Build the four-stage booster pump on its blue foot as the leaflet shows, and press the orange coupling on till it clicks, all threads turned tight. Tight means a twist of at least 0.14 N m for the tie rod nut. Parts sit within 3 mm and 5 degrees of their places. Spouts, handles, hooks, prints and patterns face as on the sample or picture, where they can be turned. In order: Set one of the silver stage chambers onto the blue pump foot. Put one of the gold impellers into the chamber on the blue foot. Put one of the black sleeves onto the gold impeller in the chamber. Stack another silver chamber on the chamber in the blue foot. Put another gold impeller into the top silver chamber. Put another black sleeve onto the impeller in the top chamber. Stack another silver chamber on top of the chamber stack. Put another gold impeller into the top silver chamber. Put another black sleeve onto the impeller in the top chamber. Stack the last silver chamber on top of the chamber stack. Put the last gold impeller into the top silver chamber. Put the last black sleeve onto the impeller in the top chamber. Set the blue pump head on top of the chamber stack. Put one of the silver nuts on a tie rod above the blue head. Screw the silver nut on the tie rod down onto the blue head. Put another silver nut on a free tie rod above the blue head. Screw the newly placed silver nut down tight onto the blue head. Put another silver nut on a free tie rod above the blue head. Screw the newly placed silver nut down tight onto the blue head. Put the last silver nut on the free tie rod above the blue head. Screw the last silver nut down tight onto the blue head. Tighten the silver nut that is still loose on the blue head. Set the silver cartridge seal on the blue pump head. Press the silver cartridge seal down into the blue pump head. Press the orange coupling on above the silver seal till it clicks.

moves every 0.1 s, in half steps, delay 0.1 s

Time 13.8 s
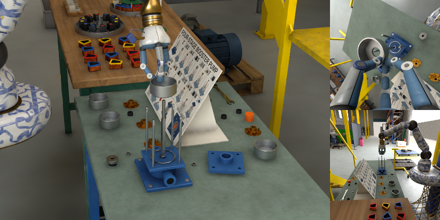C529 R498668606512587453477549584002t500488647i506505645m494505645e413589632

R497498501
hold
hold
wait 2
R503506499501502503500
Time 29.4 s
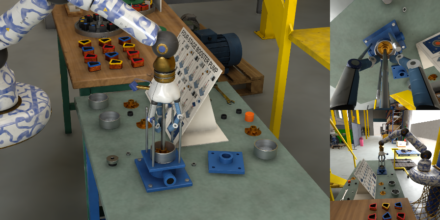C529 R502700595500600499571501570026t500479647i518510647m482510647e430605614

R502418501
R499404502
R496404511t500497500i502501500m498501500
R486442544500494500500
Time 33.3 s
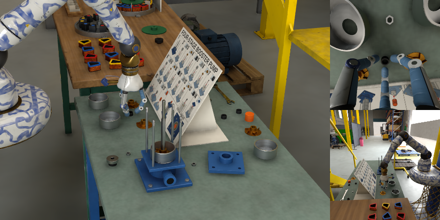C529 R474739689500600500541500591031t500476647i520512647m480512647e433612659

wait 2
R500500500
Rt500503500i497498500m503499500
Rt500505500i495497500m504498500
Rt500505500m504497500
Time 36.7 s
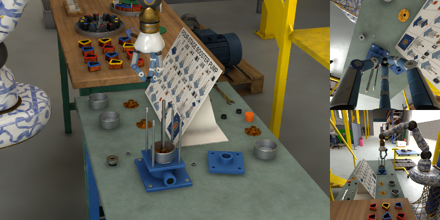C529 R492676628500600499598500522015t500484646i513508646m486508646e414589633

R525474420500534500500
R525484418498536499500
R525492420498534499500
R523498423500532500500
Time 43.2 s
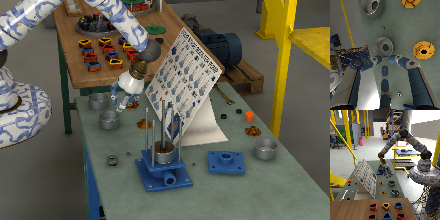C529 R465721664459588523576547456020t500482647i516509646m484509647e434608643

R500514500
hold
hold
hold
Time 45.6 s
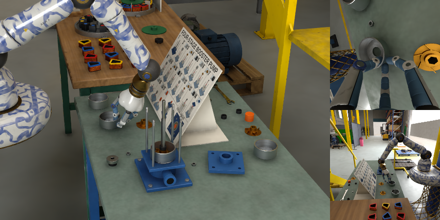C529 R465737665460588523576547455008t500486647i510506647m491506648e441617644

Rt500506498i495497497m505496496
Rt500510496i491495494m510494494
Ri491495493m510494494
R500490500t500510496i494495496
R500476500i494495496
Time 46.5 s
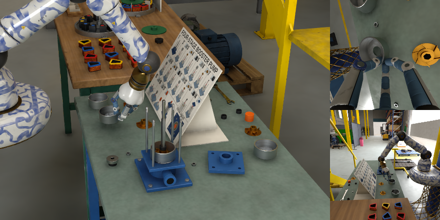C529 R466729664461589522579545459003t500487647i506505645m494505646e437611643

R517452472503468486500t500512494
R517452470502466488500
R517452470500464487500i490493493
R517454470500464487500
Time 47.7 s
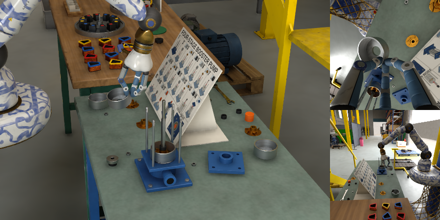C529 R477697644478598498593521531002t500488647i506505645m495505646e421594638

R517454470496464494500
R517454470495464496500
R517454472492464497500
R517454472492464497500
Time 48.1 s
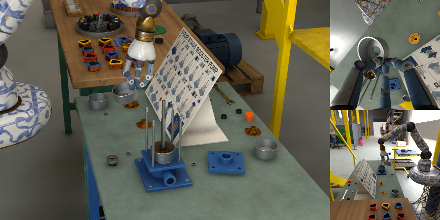C529 R481687637484598490582519554002t500488647i506505645m495505646e418592636

R515454471492464497500
R515454469492464499500
R517458470492466499500
R517464470492466499500
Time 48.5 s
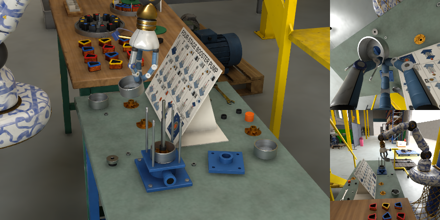C529 R485677631491598481564521574002t500488647i506505645m495505646e415590635

R515468471489464500500
R515472471489464502500
R517478472489466502500
R517482472489466502500
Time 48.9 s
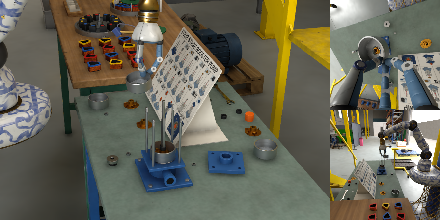C529 R489671624497596473542526587002t500488647i506505645m495504646e413589634

R517486472489464502500
R515490469488464504500
R515494469486466503500
R517496470486466503500
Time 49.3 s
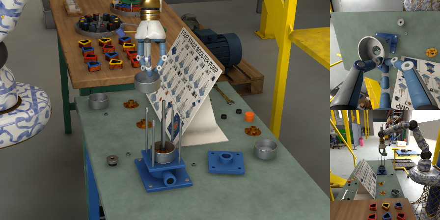C529 R493668617503594465517534592002t500488647i506505645m495504646e413588633

R517498472485466505500
R515498471485468507500
R513498475485472505500
R512500479487476506500
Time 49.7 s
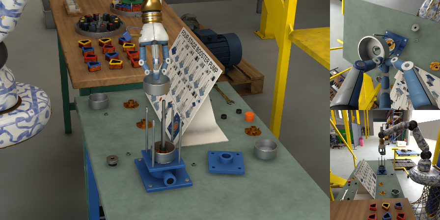C529 R497667610509590457492544589002t500488647i506505645m495504646e413589632

R508506484490482505500
R505514491493490502500
R501514498498496499500
R500506500
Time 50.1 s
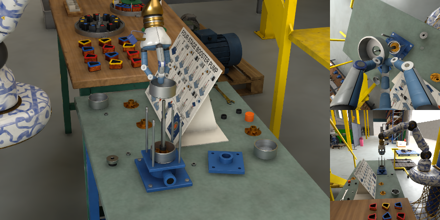C529 R499669606512587452478550584002t500488647i506505645m495504646e414589632

R498500499498500499500
hold
hold
hold
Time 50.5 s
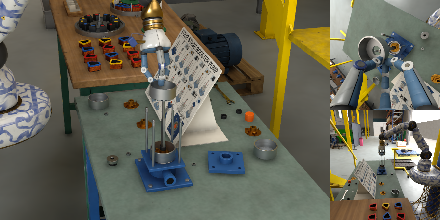C529 R499671606513587452478550584002t500488647i506505645m495505646e414589632

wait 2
R501500498503498499500
R503508497508496496500
R503530499510498497500
R501554498509498499500
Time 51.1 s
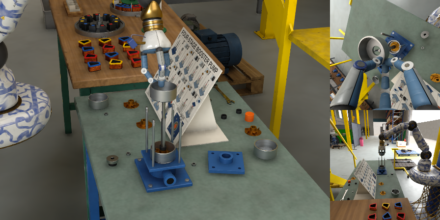C529 R499672606514588455477548585002t500488647i506505645m495504646e414589631

R501572498506498500500
R500580500504500499500
R500584500
R498584499502500501500
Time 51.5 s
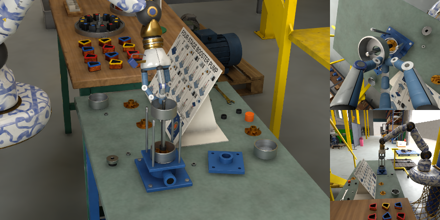C529 R500687606515590460477543587002t500488647i506505645m495504646e419592629

R498576499504500501500
R498566499
R500548500503500499500
R499528502
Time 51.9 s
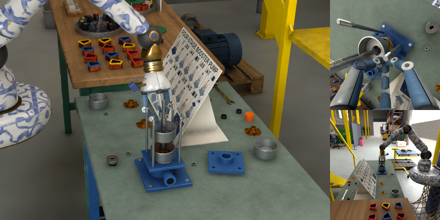C529 R500705605514591462476540588002t500488647i506505645m495504646e426598629

R498510499
hold
hold
hold
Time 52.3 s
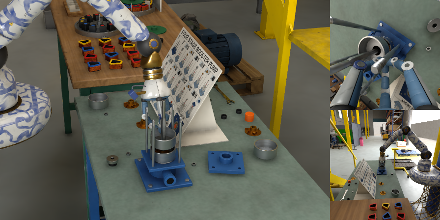C529 R500709606514592463477540589002t500488647i506505645m495504646e428600629

hold
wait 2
R499504502
R501510504
R501512504
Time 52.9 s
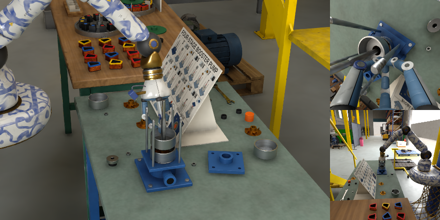C529 R500709606514592463477540589002t500488647i506505645m495504646e428600629

R500508500500500500500
R499504496
R499502496
R501502498498500499500
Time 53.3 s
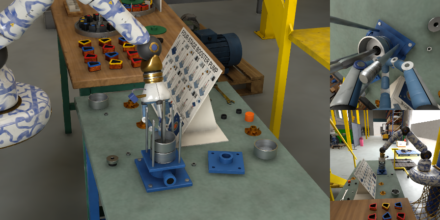C529 R500712606514592463476539589002t500488647i506505645m495504646e429601629

R501502498496500499500
R499504502492500499500
R496508505490500498500t500509495i492494495m509494494
R498506506t500503498i497498498m503498498
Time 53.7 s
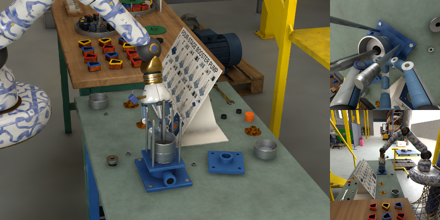C529 R500713606515591461477542588002t500488647i506505645m495505646e430602630

Rt500499500i500501500m500501500
R500502500t500499500i501501500m499501500
Rt500499500i502502500m498502500
Rt500498500i502502500m498502500
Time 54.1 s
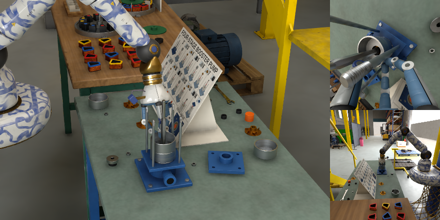C529 R500714606515590459477544587005t500486647i507505645m493505646e430602632

Rt500498500m498502500
hold
Rt500500499i502500500m497501500
Ri503500501m497501501
Rm497501501
Rt500501500
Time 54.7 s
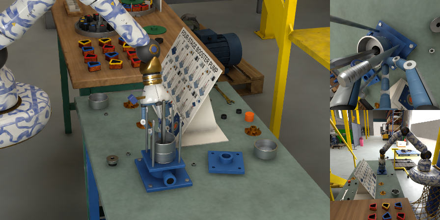C529 R500714606515590458477544587012t500484647i511507646m489507646e430602632

hold
R500498500m499500500
R500486500
R500468500
R500444500
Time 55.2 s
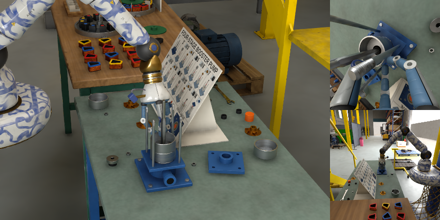C529 R500711606515590458477544587013t500485647i512507646m488508646e430602632

R500424500
R500410500i501501500
R500402500
R499398502
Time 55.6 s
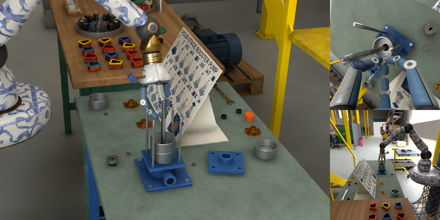C529 R500694606515590459477544587013t500485647i512507646m488508646e423595631

R498406510503502499500t500497500i503501500m497501500
R494440534510512497500t500492500i507504500m492504500
R490482558514524497500t500492500i508504500
R487522572517528495500t500494500
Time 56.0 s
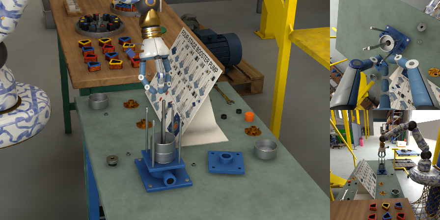C529 R498678611515591462483540590023t500480647i516509646m483510646e414590631

R485550577518528496500
R484562579520530497500
R485564577520530497500
R483562577520530499500
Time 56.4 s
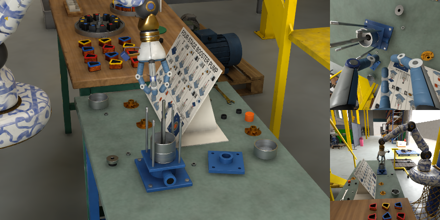C529 R495689629510596472505527596032t500476647i521512646m480512647e417591635

R483560577519530500500
R485560577517530500500
R485560577517530500500
R485562577519530500500
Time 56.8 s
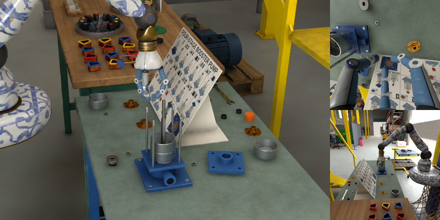C529 R492703646506598483528514595032t500476647i521512646m480512647e422595639

R485562576518530502500
R485560576518530504500
R486558569516528504500
R490558552512522502500
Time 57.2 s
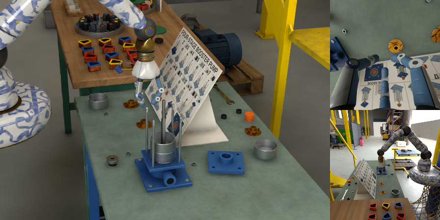C529 R488716664501600495549504587032t500476647i521512646m480512647e428601644

R494556530506512500500
R498544512504504499500
R497528501
R499512497
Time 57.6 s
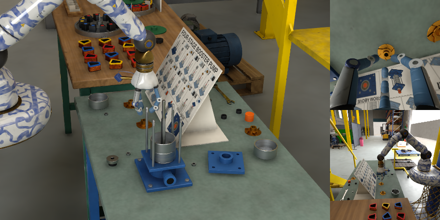C529 R487727670500600500556500583032t500476647i521512646m480512647e433607648

R500502500500500500500
hold
hold
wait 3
R500510500500496500500
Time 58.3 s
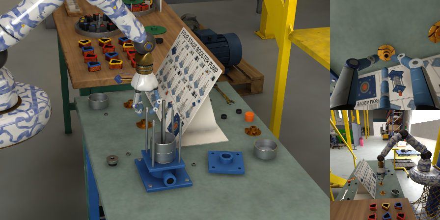C529 R487728670500600500556500583032t500476647i521512646m480512647e434608647

R501522503500494500500
R502532505500492500500
R501536504500492500500
R501530503
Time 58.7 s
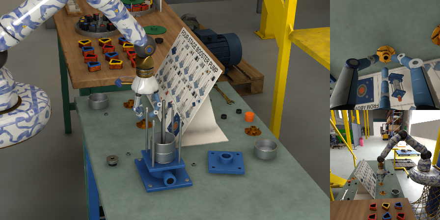C529 R487733670500600500553500585032t500476647i521512646m480512647e436611648

R502520501
R500508500
hold
hold
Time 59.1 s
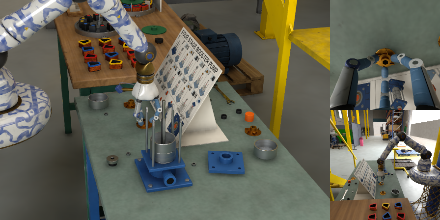C529 R487737671500600500551500586032t500476647i521512646m480512647e438614649

R500500500
Rt500503500i498499500m502499500
Rt500506500i496498500m504498500
hold
Rt500506500i496498500m504498500
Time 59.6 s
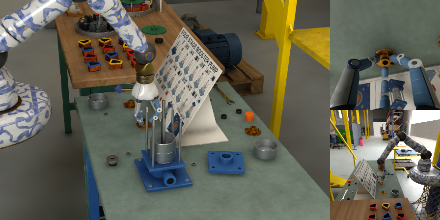C529 R487737671500600500551500586026t500480647i519511646m482510647e438614649

Rt500505500i496498500m504497500
Rt500503500m504497500
Rt500502499i499499499m501499499
Rt500506497i494496497m506497497
Rt500510495i489493494m511494494
Rt500512494i486492493m514492492
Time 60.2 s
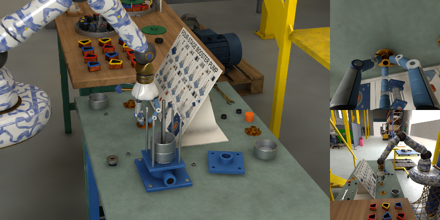C529 R487738671500600500551500586019t500484647i516510646m485509647e438614649

R500498500
R500486500
R501468498i486492493m513494494
R502446488500498500500
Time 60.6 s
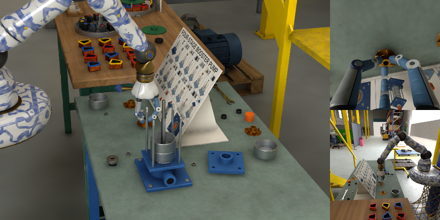C529 R487736671500600500551500586017t500485646i516510646m486507646e437613649

R504430476500496500500
R507424456500496500500
R511422440500494500500
R513422435499492502500
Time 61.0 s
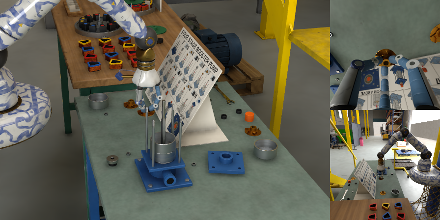C529 R489720663501600500549500587017t500485646i516510646m486507646e432605643

R513424435499494502500i486491492m514496493
R514426433500494500500
R514424433500492500500
R513424435500492500500
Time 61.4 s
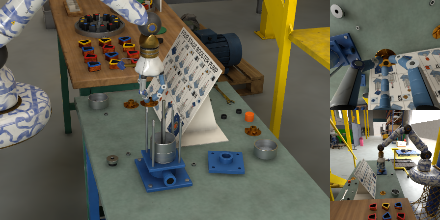C529 R492703648500600500544500590017t500485646i517509646m486508646e425597634

R515424435497494501500
R516424433497494501500
R514426433500494500500t500509496i485493493m512494494
R514424433500492500500
